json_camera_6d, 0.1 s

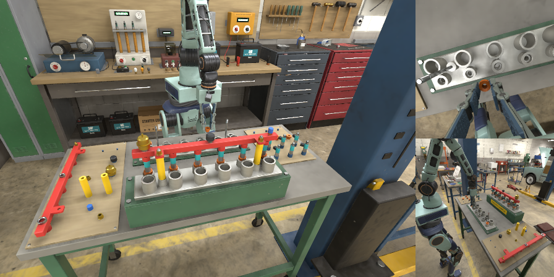R -1 -62 985, -3 84 54, -96 12 -23, 24. Base. Camera 567, 3 -84 -54
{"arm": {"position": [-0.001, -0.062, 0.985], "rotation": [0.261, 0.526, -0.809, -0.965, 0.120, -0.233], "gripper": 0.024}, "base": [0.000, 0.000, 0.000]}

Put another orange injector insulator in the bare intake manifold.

{"arm": {"position": [-0.048, -0.053, 0.967], "rotation": [0.261, 0.525, -0.810, -0.965, 0.115, -0.236], "gripper": 0.019}, "base": [0.000, 0.000, 0.000]}
